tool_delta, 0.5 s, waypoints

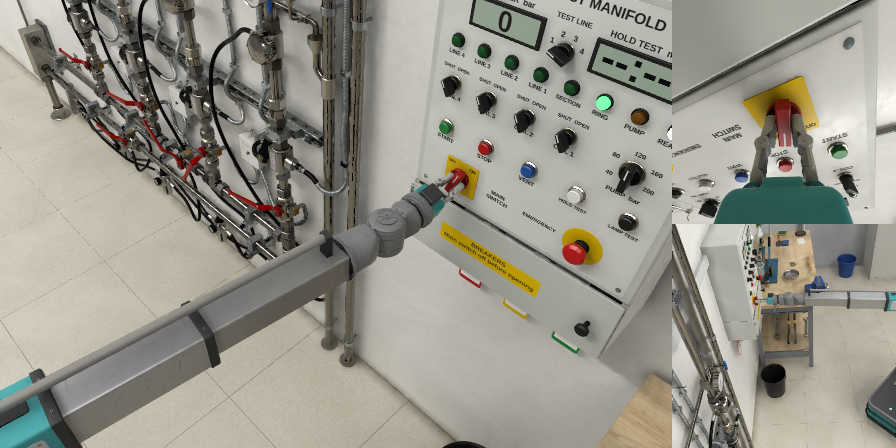R 230 731 868, 71 0 70, -65 -36 67, 15. Camera 2020, 0 70 72, 100 0 0

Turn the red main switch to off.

R500500499500500392485
